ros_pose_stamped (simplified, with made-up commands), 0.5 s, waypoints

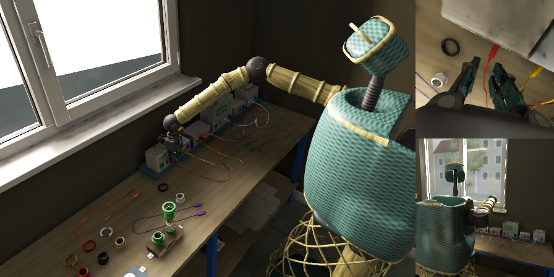R 810 227 118, 0 0 -100, 16 -99 0, 30. Camera -107 1064 1162, 51 -62 -59, -77 -64 1
pose: {position: {x: 0.8103, y: 0.2270, z: 0.1184}, orientation: {x: 0.997, y: 0.080, z: 0.002, w: 0.002}}
gripper: {position: 0.0299}

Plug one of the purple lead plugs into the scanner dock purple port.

pose: {position: {x: 0.7719, y: 0.2442, z: 0.1240}, orientation: {x: 0.913, y: 0.409, z: 0.003, w: -0.001}}
